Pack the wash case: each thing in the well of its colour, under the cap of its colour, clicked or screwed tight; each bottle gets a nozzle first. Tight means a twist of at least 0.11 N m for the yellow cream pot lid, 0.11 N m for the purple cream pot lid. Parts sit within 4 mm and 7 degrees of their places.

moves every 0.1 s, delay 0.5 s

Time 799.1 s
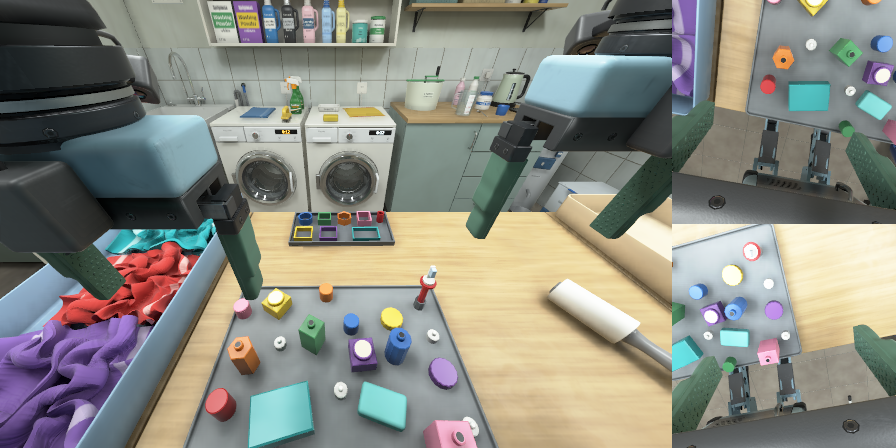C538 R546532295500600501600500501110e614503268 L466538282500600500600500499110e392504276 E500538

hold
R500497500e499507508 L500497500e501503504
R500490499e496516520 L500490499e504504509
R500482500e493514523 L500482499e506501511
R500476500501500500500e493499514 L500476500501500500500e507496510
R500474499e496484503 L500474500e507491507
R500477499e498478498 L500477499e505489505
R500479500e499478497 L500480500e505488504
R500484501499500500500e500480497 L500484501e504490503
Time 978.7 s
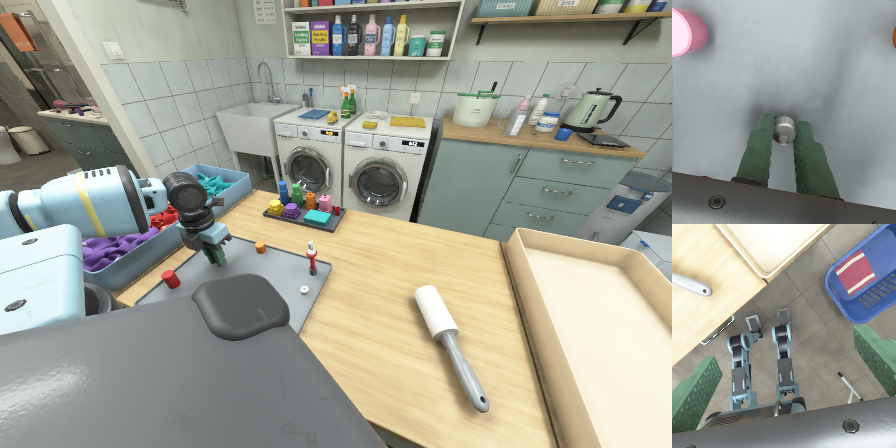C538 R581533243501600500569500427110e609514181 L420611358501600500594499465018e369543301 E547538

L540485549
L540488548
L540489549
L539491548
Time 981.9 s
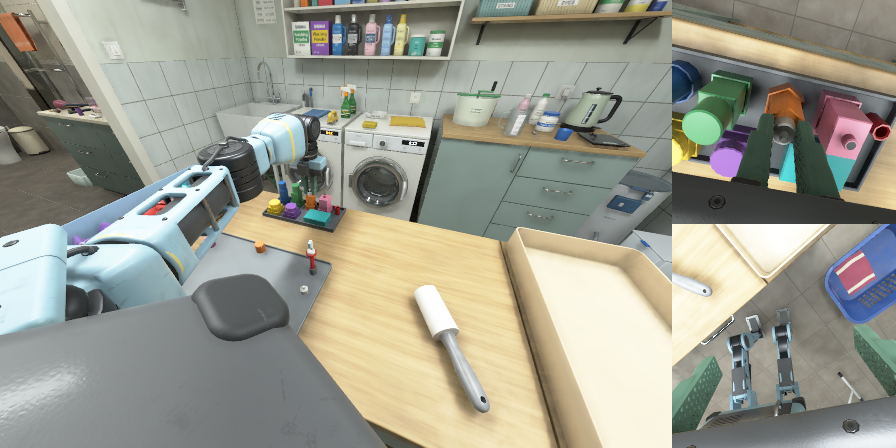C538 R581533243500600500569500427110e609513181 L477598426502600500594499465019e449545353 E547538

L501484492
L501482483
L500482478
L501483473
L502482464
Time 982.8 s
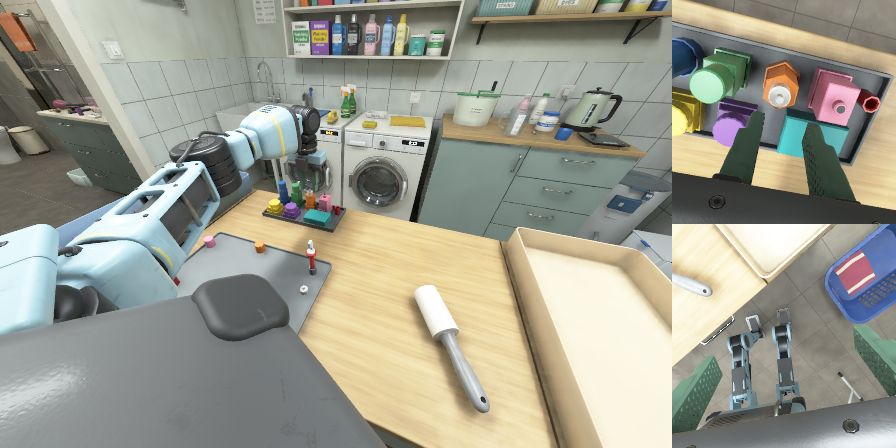C538 R581533243500600500569500427110e609513181 L477590419501600501594499465033e437542353 E547538

L503488439
L503491439499500500500
L503495438
L503500439
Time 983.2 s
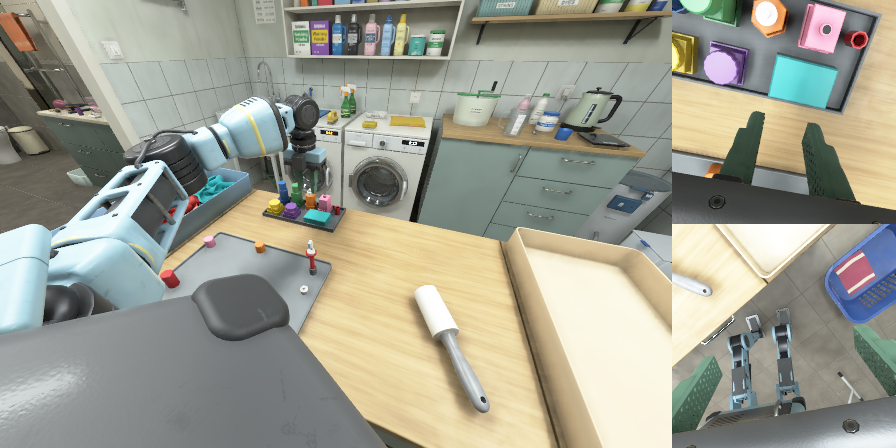C538 R581533243500600500569500427110e609514181 L478582401501600501593499464033e420541349 E547538

L503507439
L503518443
L503528447
L502539460
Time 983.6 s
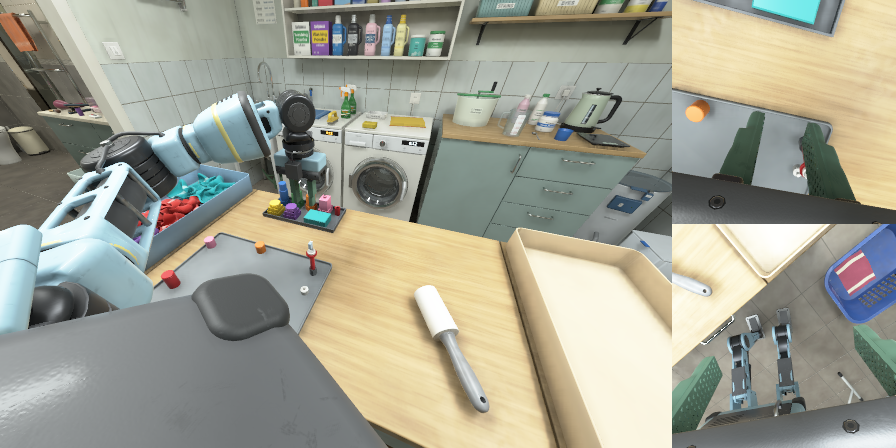C538 R581533243500600500569500427110e609514181 L479577374501600501594499465033e409541344 E547538

L501547474
L500546487
L500538495
L500527499
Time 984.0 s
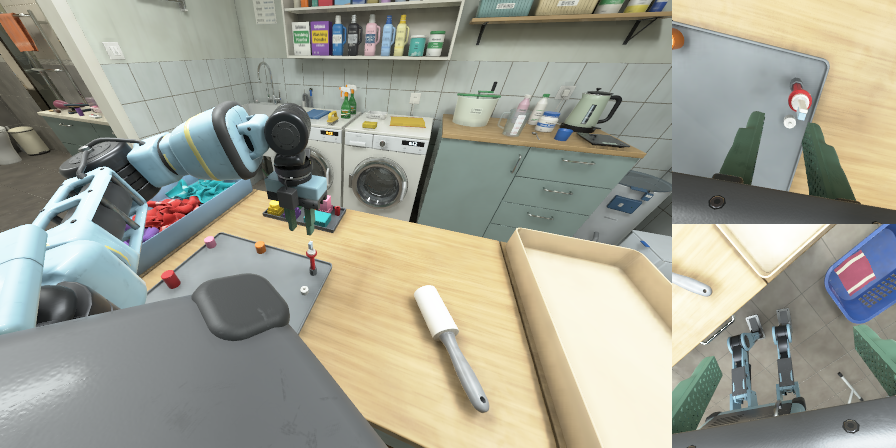C538 R581533243500600500569500427110e609514181 L480580348501600501594500465033e404542342 E547538

L500516500
L500508500
hold
hold
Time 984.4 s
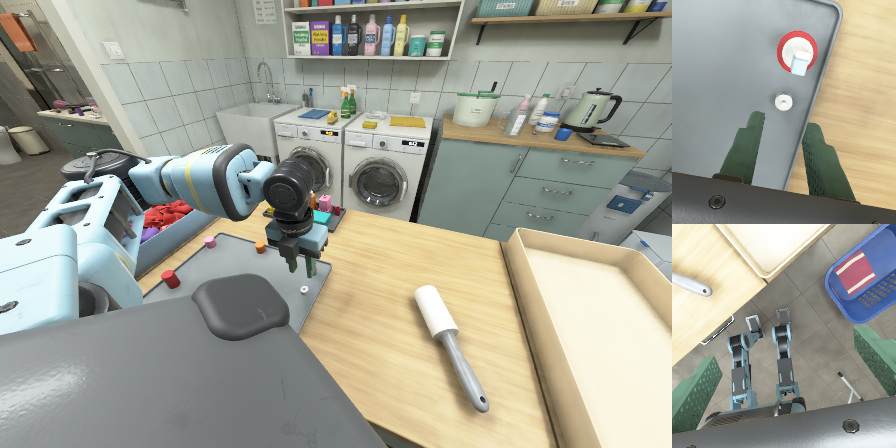C538 R581533243500600500569500427110e609514181 L480599336501600500594499465033e402545341 E547538

L500506500
L500512500
L499513500
L500510500
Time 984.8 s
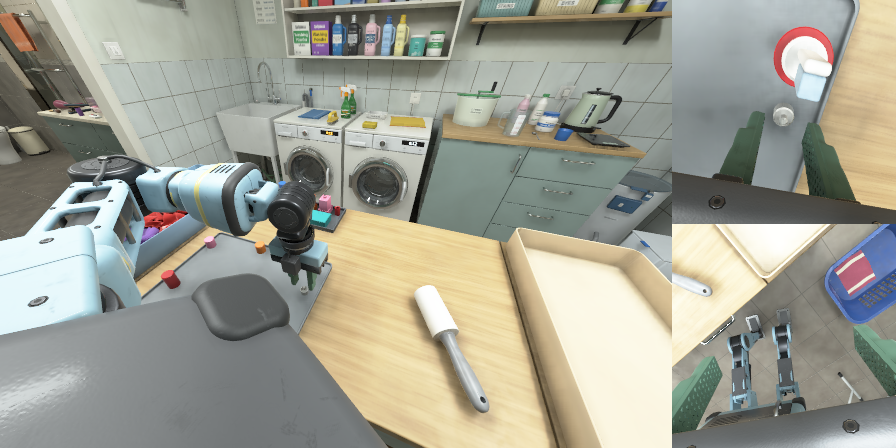C538 R581533243501600500569500427110e609514181 L480607335501600500594499465033e402547341 E547538

L500506500
L500502500
hold
hold
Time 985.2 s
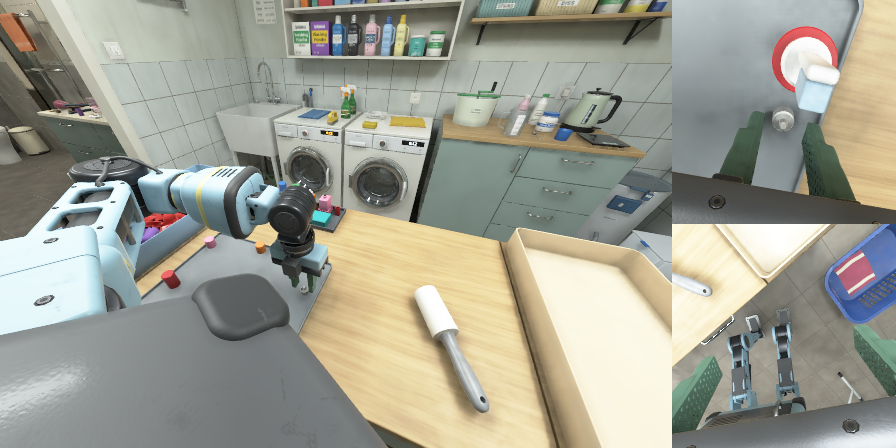C538 R581533243501600500569500427110e609514181 L480610335501600500594499465033e403548341 E547538

L500500500499500500479
hold
hold
hold
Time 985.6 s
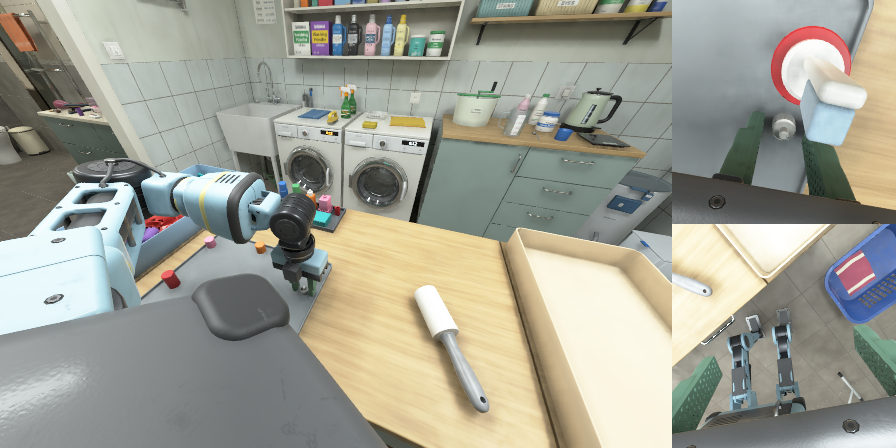C538 R581533243500600500569500427110e609514181 L480613335501600500594499465033e403548341 E547538

hold
L500500500500500500493
hold
hold
L500493500
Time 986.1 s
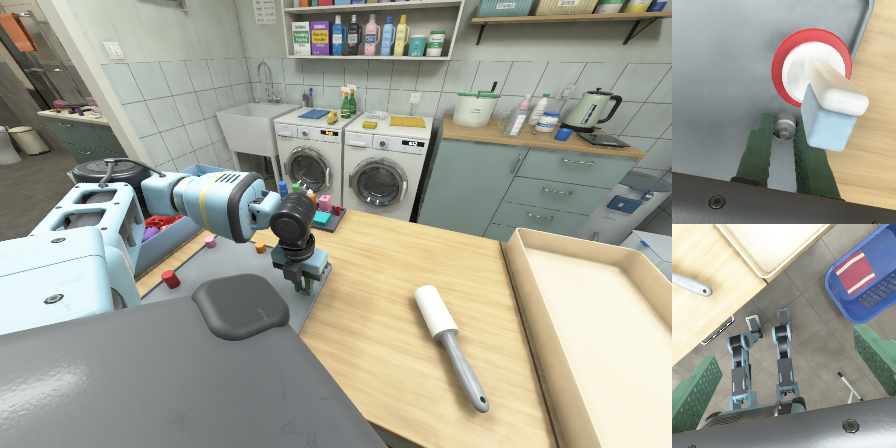C538 R581533243500600500569500427110e609514181 L480613335501600499594499465018e403548341 E547538

L500484500
L501470501
L501457501
L501448505500500500500e500488501
L502445512e504487503
L504452528e508490506
L505464542e511494507
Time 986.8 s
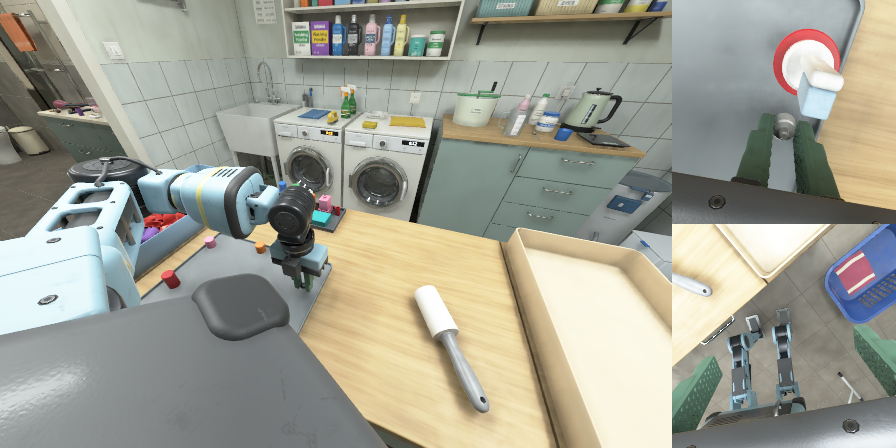C538 R581533243500600500569500427110e609514181 L480608335501600499594499465018e402548341 E547538

L506477553e513496508
L506489558e517496509
L506499560e517499508
L507505561e520499509
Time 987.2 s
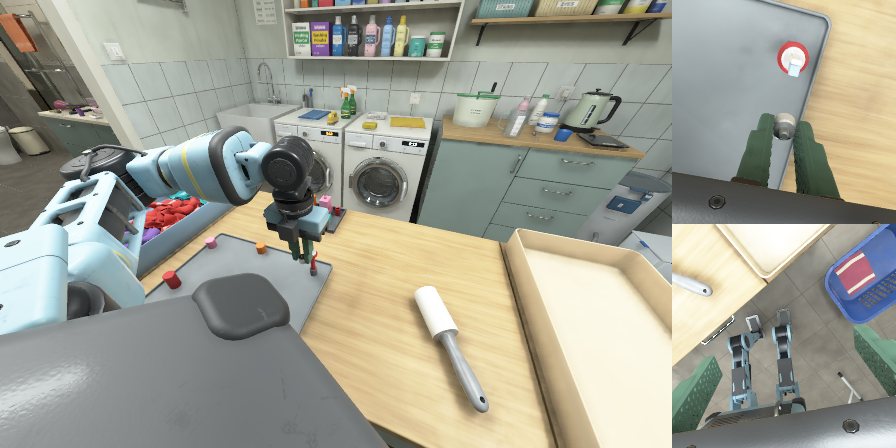C538 R581534244501600500569500427110e610514181 L481586340502600499594498465018e403544341 E547538

L507511561
L506514560
L506517559
L506519558
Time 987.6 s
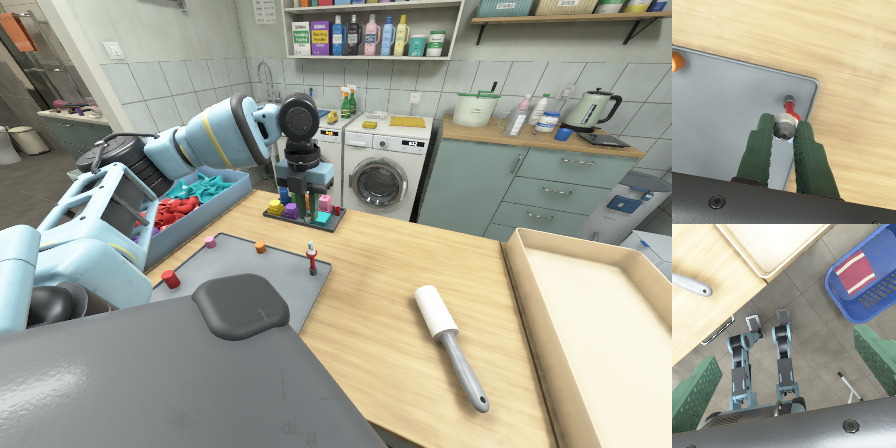C538 R581533243501600500569500427110e609514181 L483576363501600498594498465018e409541344 E547538

L505520552
L504519546e536499505
L504518540e537498503
L504516535
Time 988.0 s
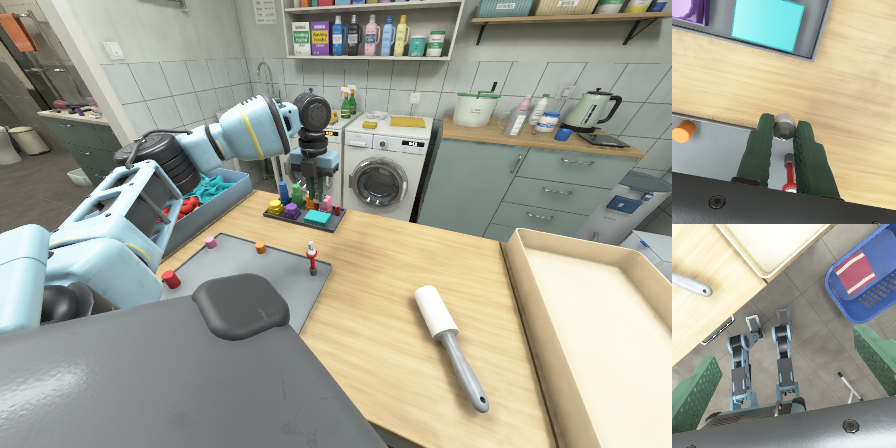C538 R581534243501600500569500427110e609514181 L486580389502600498594497465018e420541349 E547538

L503514526502501501500
L502511516
L500507508
L499503503
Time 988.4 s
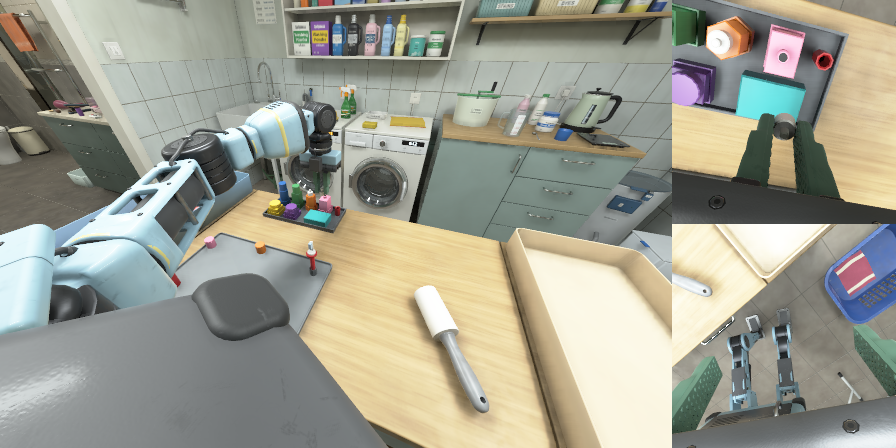C538 R581534243501600500569500427110e609514181 L489588411502600498594497465018e436542352 E547538

hold
hold
hold
L500503500
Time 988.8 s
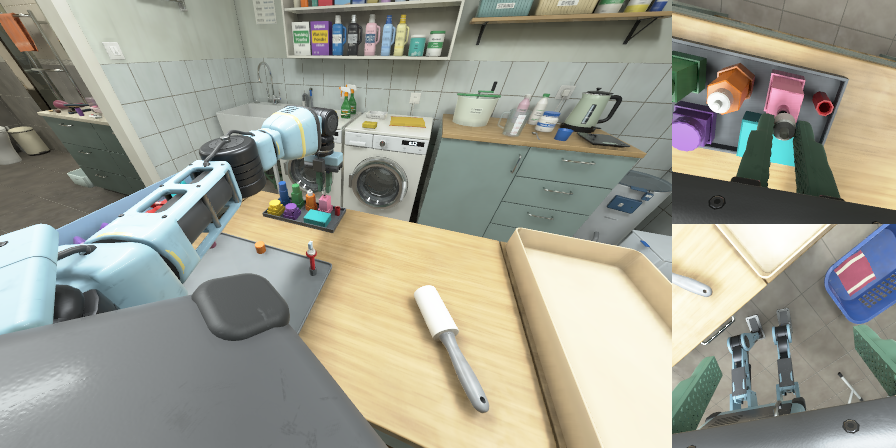C538 R581533243501600500569500427110e609514181 L490593420502600499593498464018e451542353 E547538

L500505500
L501508500
L501510500
L500508500
L500505500
